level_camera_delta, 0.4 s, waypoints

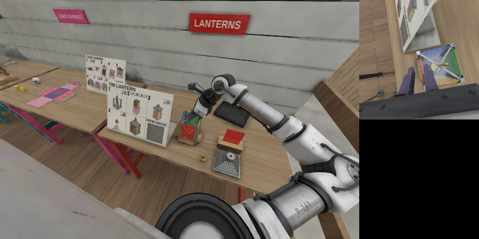R 48 404 415, -46 87 16, 33 0 94, 20. Base. Camera 1406, 0 71 70, 100 0 0

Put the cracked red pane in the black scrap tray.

R495500504501500501500 B500500500
